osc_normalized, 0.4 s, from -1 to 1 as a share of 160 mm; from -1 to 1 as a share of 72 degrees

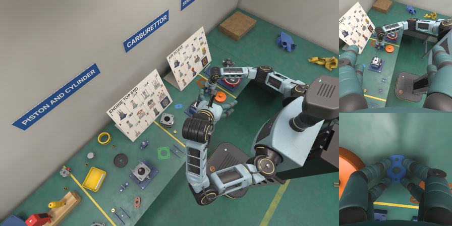R 539 -189 15, 0 0 -100, 99 16 0, 14, tips 19 -13 131, 19 18 132, -19 16 131, -19 -14 131. L 375 201 567, 10 -86 -50, -97 -19 13, 112, tips 19 66 131, 19 -66 131, -19 -66 131, -19 66 131. Base. Camera 301 575 1144, 28 -34 -90, -77 -64 0

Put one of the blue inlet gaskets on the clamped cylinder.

[0.003, 0.005, 0.045, 0.000, 0.000, 0.000, 1.00, 0.000, 0.000, 0.000, 0.000, 0.000, 0.000, 0.000, 0.000, 0.000, 0.000, 0.000, 0.000, 0.000, 0.000, 0.000, 0.000, 0.000, 0.000, -1.00, 0.000, 0.000, 0.000, 0.000, 0.000, 0.000, 0.000, 0.000, 0.000, 0.000, 0.000, 0.000, 0.000, 0.000, 0.000]
